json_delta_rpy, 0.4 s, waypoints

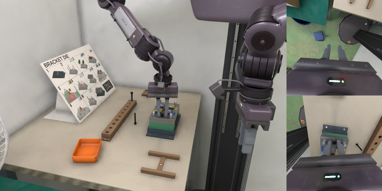R 131 -217 93, -1 0 -100, 56 -83 -1, 17. L 299 139 185, 1 0 -100, -86 -50 0, 24. Camera 841 251 531, -72 -57 -39, -62 79 -1

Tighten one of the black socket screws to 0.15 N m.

{"right": {"position": {"x": 0.0, "y": -0.3, "z": -0.4}, "rotation": {"roll": 0.2, "pitch": -0.5, "yaw": 53.5}}, "left": {"position": {"x": -0.4, "y": 0.0, "z": 0.1}, "rotation": {"roll": -0.1, "pitch": 0.0, "yaw": 0.0}}}
